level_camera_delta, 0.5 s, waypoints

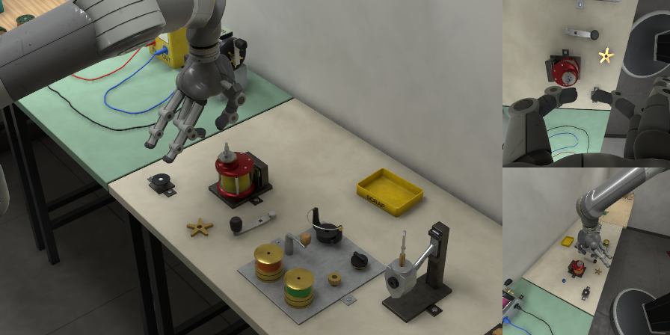R -123 957 1413, 0 100 0, -79 0 -61, 27, tips 0 -27 158, 30 121 160, 0 24 160, -30 124 157. Camera 1159, -2 60 80, 100 4 0

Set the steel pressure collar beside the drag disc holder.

R525551542500500500501t500500500i500501499m500499501r500500500
